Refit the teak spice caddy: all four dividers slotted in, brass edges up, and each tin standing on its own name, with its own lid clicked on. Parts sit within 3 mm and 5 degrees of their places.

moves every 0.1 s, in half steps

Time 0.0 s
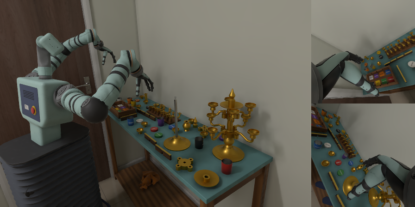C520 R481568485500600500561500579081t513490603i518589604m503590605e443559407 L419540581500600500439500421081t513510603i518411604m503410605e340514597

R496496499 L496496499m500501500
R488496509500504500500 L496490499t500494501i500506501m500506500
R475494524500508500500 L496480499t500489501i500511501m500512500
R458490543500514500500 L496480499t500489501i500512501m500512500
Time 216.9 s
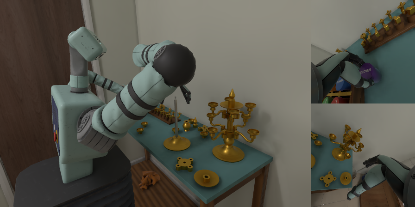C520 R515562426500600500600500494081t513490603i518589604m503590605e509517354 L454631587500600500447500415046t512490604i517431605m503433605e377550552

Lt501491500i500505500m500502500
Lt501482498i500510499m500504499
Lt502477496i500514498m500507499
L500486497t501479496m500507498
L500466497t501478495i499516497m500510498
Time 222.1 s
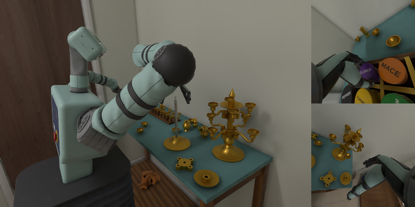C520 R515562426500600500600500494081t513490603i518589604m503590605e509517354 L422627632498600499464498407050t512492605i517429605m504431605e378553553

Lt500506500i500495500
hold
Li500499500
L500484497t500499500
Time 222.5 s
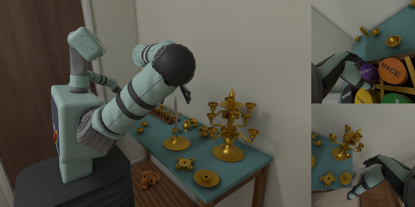C520 R515562426500600500600499494081t513490603i518589604m503590605e509517354 L422627632498600499464498407060t512497605i518425605m503425605e378553553

L498468496
L494446488
L490424477
L486412465
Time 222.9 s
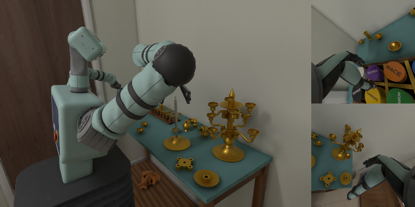C520 R515562426500600500600500494081t513490603i518589604m503590605e509517354 L420614629498600499464499407059t512497605i518425605m503425605e374548551

L482412454
L480416450
L482422451
L488452463
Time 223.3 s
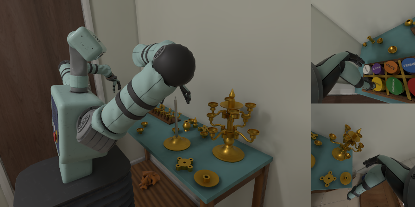C520 R515562426500600500600499494081t513490603i518589604m503590605e509516354 L417598619498600500464499407059t512497605i518425605m503425605e363539543

L493494480
L496512492
L498506496
hold
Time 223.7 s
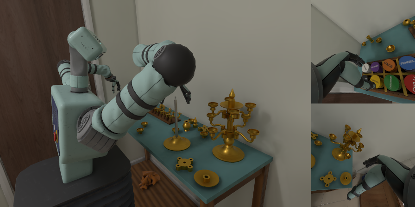C520 R515562426500600500600500494081t513490603i518589604m503590605e509517355 L416600618498600499464498407059t512497605i518425605m503425605e361538542

hold
hold
hold
L501496498
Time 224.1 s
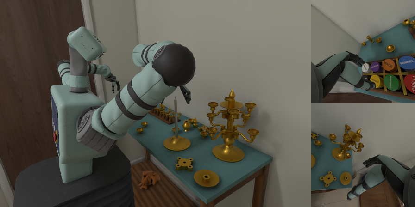C520 R515562426500600500600499494081t513490603i518589604m503590605e509517354 L416599618498600499464498407059t512497605i518425605m503425605e361538541

L503498500
hold
hold
hold
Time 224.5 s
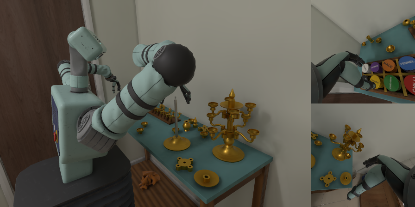C520 R515562426500600500600500494081t513490603i518589604m503590605e509517354 L416600618498600499464498407059t512497605i518425605m503425605e361538542

hold
hold
hold
hold
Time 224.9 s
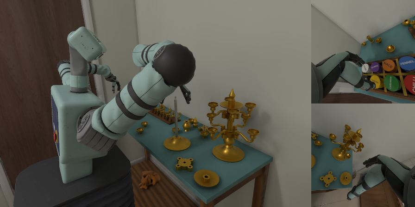C520 R515562426500600500600499494081t513490603i518589604m503590605e509517354 L416600618498600499464498407059t512497605i518425605m503425605e361538542

hold
hold
hold
hold
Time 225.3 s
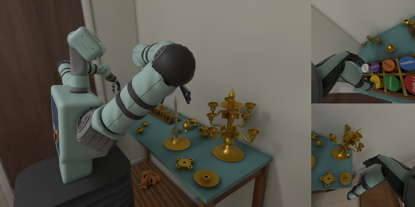C520 R515562426500600500600500494081t513490603i518589604m503590605e509517354 L416600618498600499464498407059t512497605i518425605m503425605e361538542

done
